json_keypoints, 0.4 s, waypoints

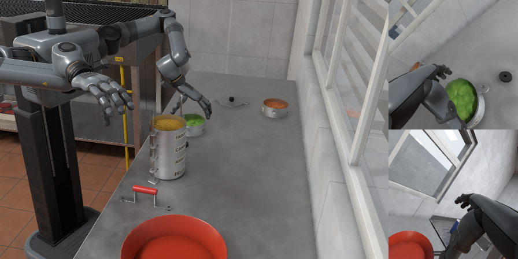R 648 -346 358, 58 -12 -80, 74 -33 59, 96, tips 17 -27 115, 31 120 115, 6 121 116, -19 121 112. L 480 256 76, -3 -1 -100, -89 -45 3, 96, tips 17 27 116, 31 -119 116, 6 -120 116, -19 -121 112. Base. Camera 1217 -935 764, -45 75 -47, 85 53 3
{"right": {"points": [578.1, -331.5, 454.2, 605.3, -327.2, 323.8, 691.1, -365.2, 392.0], "thumb": [16.8, -27.4, 115.1], "index": [30.7, 120.2, 114.8], "middle": [5.6, 121.2, 115.5], "ring": [-19.5, 121.4, 112.0]}, "left": {"points": [483.2, 257.9, 195.7, 427.7, 230.5, 77.7, 531.3, 282.5, 73.9], "thumb": [16.5, 26.8, 115.5], "index": [30.5, -118.9, 115.5], "middle": [5.6, -120.3, 116.4], "ring": [-19.4, -120.8, 112.2]}, "base": [0.0, 0.0, 0.000]}

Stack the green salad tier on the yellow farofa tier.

{"right": {"points": [578.2, -331.8, 454.1, 605.3, -327.5, 323.7, 691.1, -365.5, 391.9], "thumb": [17.3, -27.5, 114.3], "index": [31.0, 120.5, 114.2], "middle": [5.6, 121.4, 115.7], "ring": [-19.8, 121.4, 112.0]}, "left": {"points": [483.4, 258.0, 180.0, 428.1, 230.2, 62.0, 531.3, 283.0, 58.2], "thumb": [16.7, 26.9, 115.5], "index": [30.6, -119.0, 115.5], "middle": [5.6, -120.1, 116.6], "ring": [-19.6, -120.8, 112.2]}}
